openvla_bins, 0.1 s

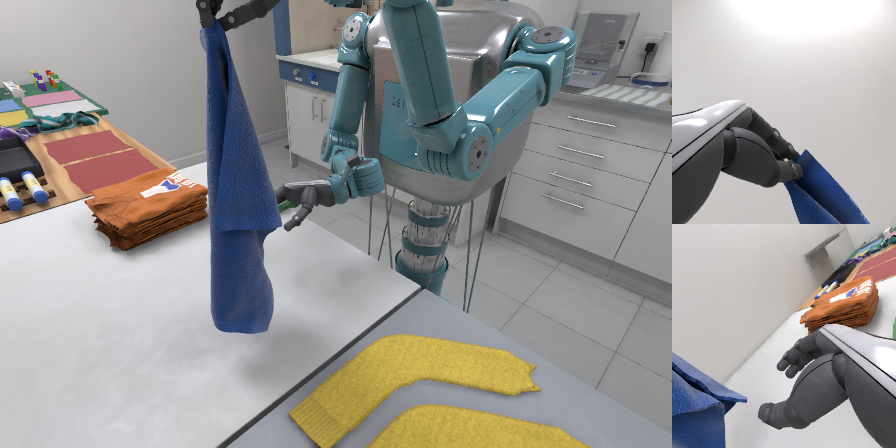R -117 -7 759, -47 68 -56, -87 -26 41, 47, tips 15 17 125, 21 78 126, 4 79 125. L -144 -242 449, -75 61 25, 64 59 49, 0, tips 16 -36 126, 22 -50 126, 3 -47 125. Base. Camera 1364, 0 -84 -54

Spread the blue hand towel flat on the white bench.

126 130 127 126 128 130 114 128 128 128 128 128 128 128 128 128 128 128 128 128 128 128 0 128 128 128 128 128 128 128 128 128 128 128 128
